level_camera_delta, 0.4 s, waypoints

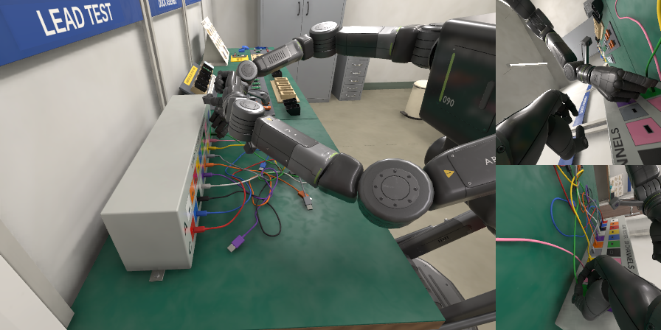R -111 400 767, -59 80 1, 4 4 -100, 0, tips 18 42 105, 19 52 108, 7 45 63, -10 43 56, -22 42 51. L -107 232 702, -82 7 57, -54 24 -80, 10, tips 17 -29 106, 17 -65 108, 6 -43 75, -10 -40 66, -21 -39 60. Base. Camera 431, -1 56 83, 100 2 0

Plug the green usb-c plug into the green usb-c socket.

R498499500500501501500t503518485i504480483m500500503r500499503l501499501 L505503493497495496502t500502500i500499499m500500500r500500500l500500500 B500500500
